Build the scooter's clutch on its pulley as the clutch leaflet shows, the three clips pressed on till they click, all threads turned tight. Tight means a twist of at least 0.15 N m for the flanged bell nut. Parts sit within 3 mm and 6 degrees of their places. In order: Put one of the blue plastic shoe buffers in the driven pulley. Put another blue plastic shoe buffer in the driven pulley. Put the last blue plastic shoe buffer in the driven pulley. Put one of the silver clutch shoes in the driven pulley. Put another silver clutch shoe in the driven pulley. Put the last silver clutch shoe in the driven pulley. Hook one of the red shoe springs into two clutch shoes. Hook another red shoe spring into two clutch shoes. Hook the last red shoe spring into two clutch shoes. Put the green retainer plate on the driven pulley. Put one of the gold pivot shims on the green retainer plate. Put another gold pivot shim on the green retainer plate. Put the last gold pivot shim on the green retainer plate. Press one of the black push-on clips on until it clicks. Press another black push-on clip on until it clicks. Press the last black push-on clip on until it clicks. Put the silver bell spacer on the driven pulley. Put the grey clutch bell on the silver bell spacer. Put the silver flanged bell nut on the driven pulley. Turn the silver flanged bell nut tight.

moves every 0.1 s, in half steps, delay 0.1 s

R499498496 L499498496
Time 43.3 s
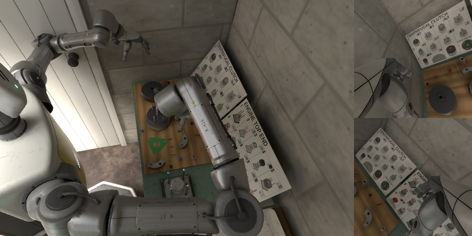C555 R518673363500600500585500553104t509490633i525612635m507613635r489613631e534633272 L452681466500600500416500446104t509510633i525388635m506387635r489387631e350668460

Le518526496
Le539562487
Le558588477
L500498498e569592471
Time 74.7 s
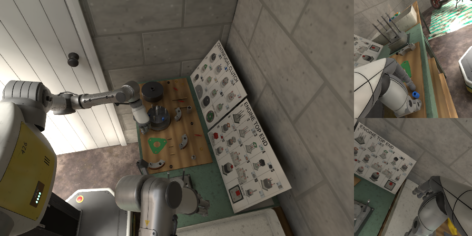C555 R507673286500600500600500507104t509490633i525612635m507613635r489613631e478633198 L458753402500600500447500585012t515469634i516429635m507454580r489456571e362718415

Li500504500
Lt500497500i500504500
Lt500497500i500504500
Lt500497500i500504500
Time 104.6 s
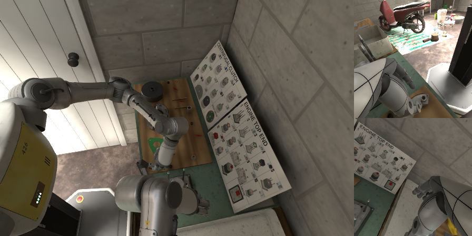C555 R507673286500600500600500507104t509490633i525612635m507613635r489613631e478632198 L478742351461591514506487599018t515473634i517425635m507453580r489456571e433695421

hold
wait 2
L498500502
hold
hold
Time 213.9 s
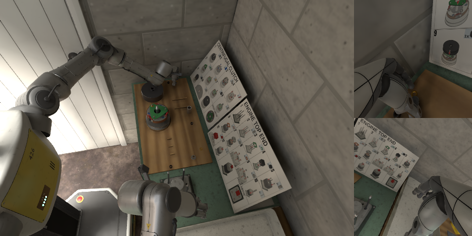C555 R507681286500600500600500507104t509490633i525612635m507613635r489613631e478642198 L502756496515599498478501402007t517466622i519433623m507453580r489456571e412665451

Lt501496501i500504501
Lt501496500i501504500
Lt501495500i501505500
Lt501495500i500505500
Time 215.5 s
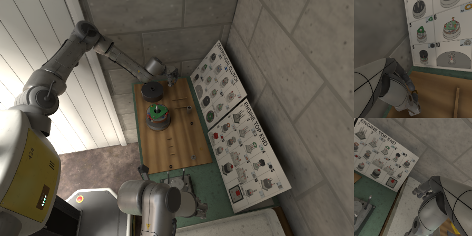C555 R507681286500600500600500507104t509490633i525612635m507613635r489613631e478641197 L498740474513599492437502422000t518461622i519437624m507453574r489455566e397645456

L484472425498568500500
L484472425498570500500
L484472425498570500500
L487472427498568500500
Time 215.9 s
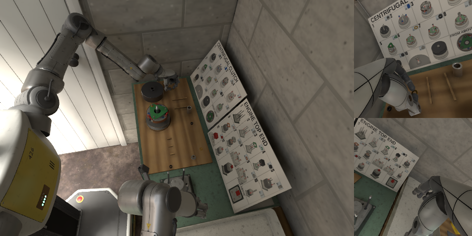C555 R507681286500600500600500507104t509490633i525612635m507613635r489613631e478641197 L495735458507599487408501460000t518461622i519437624m507453574r489455566e393638456

L488474435500558498500
L489476443500550498500e525456491
L487480449500544500500
L489478443500544502500
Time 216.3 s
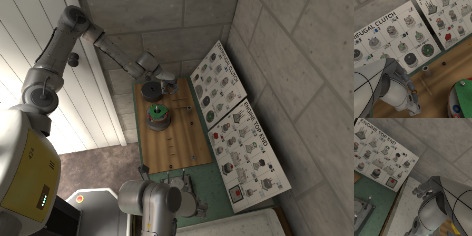C555 R507681286500600500600500507104t509490633i525612635m507613635r489613631e478641197 L493730446502599485400502499000t518461622i519437624m507453574r489455566e395628454

L487478431500548502500
L485474417500550502500
L482478408498546500500
L483488411498538502500
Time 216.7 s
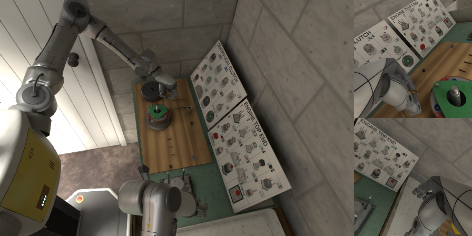C555 R507681286500600500600500507104t509490633i525612635m507613635r489613631e478641198 L490726433497599486405502531000t518461622i519437624m507453574r489455566e397625454

L488512441500522502500
L496528472
L499524492498502500500
L498508498
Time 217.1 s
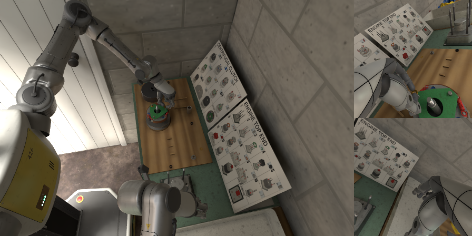C555 R507681286500600500600500507104t509490633i525612635m507613635r489613631e478641198 L489729423495599486410501543000t518461622i519437624m507453574r489455566e401627453

hold
L498496496
hold
L500498498t499498499r500500499
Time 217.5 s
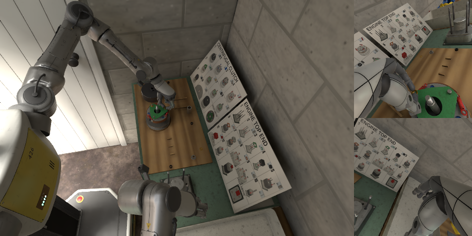C555 R507681286500600500600500507104t509490633i525612635m507613635r489613631e478641198 L488730423495599485410502544000t518461622i519437624m507453574r489455566e401627454

L500500500
L498502500
L498504498t499497500
L498504496t499497500
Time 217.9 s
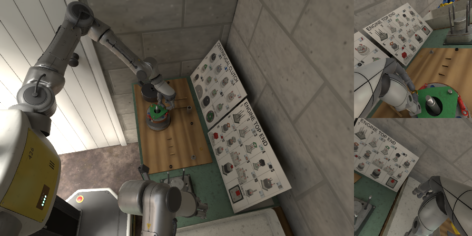C555 R507681286500600500600500507104t509490633i525612635m507613635r489613631e478641198 L489731423495599485410502544000t518461622i519437623m507453574r489455565e401628454

L498504496t499497499
L498504498
L498504498t499497499i500504499
L498504498
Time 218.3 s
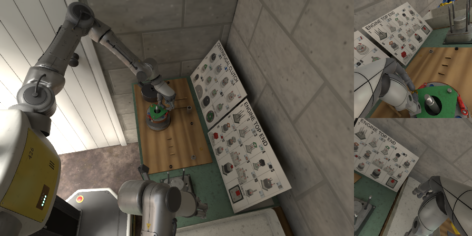C555 R507681286500600500600500507104t509490633i525612635m507613635r489613631e478641198 L489732423495599485410502544000t518461622i519437623m507453574r489455565e401628454

hold
hold
hold
L498494498i500502499
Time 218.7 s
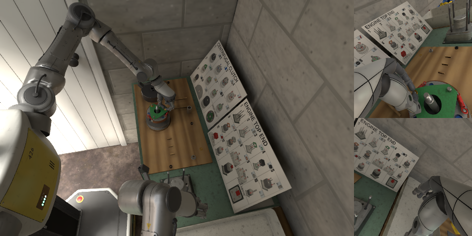C555 R507681286500600500600500507104t509490633i525612635m507613635r489613631e478641198 L488733423495599485410501544000t518461623i519437624m507453574r489455565e402628454

Lt500499500i500501500
L498494496t500501500i500499500
L499494496
Lt500502500i500499500
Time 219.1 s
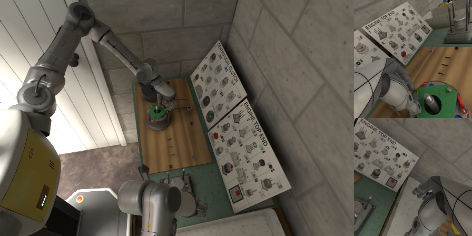C555 R507681286500600500600500507104t509490633i525612635m507613635r489613631e478641198 L488732423495599485410502544001t518461623i519437624m507453574r489455565e401628454

L500492498t500503500i500498500
L503472494t499504500i499496500m500500501r500500501
L512454484500502500500t499505500i499495500m500500502r500501503
L535470459502508500500m500501504r500501504
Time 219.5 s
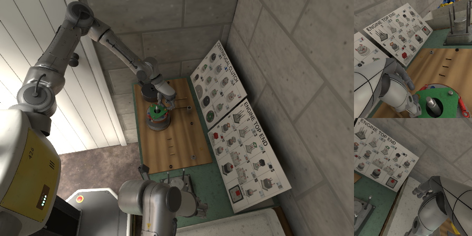C555 R507681286500600500600500507104t509490633i525612635m507613635r489613631e478641198 L490727422495599485410502544006t517466623i518433624m507453575r489456566e400627453

L558502436502516500500r500501504
L573524424500524500500m500500504r500500503
L577528424500526500500
L575528424500526500500r500500501
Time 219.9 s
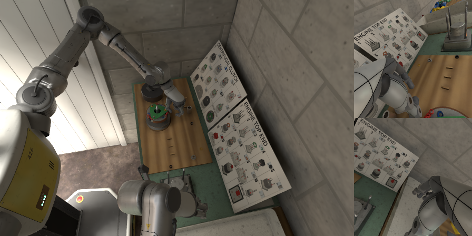C555 R507681286500600500600500507104t509490633i525612635m507613635r489613631e478641198 L504730409492599487418501557009t517468623i518431624m507453579r489456570e417633450

L571526424500524500500e600546461
L571524424500518500500e597544455
L573524424502510498500e592536450
L575526424502504498500
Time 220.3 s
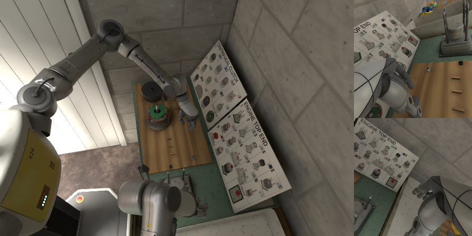C555 R507681286500600500600500507104t509490633i525612635m507613635r489613631e478641198 L519736394490599488426501567009t517468623i518431624m507453580r489457571e435642442

L571528424
L566526431
L557526440
L537528461
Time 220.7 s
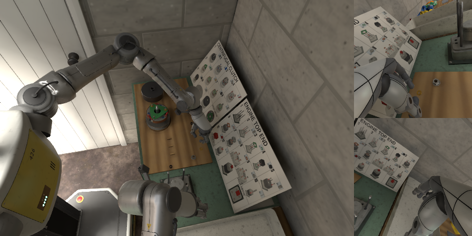C555 R507681286500600500600500507104t509490633i525612635m507613635r489613631e478641198 L533742380490599488426500568009t517468623i518431624m507453580r489457571e450649431

L518530480
L505520493
L500506498500500498500
hold
